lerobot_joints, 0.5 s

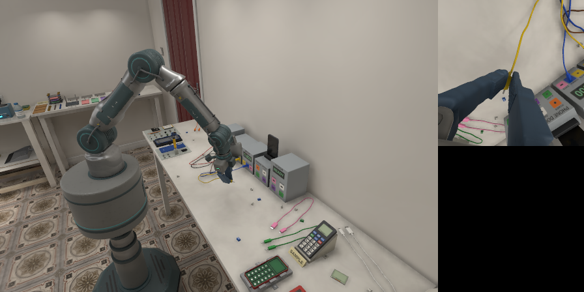R joints 39 39 105 22 34 1, 503 -312 101, 19 11 -98, 82 52 22, 8. Torso joints 224. Base. Camera 33 -1132 776, 41 78 -47, 87 -49 -5
{"j1.pos": 38.6, "j2.pos": 38.7, "j3.pos": 104.5, "j4.pos": 21.9, "j5.pos": 33.7, "j6.pos": 1.0, "grip.pos": 8, "t1.pos": 223.9, "forward.pos": 0.0, "left.pos": 0.0, "turn_left.pos": 0.0}

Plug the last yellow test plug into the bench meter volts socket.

{"j1.pos": 24.3, "j2.pos": 41.8, "j3.pos": 97.8, "j4.pos": 8.3, "j5.pos": 40.9, "j6.pos": -12.9, "grip.pos": 8, "t1.pos": 223.9, "forward.pos": 0.1, "left.pos": 0.0, "turn_left.pos": 0.0}
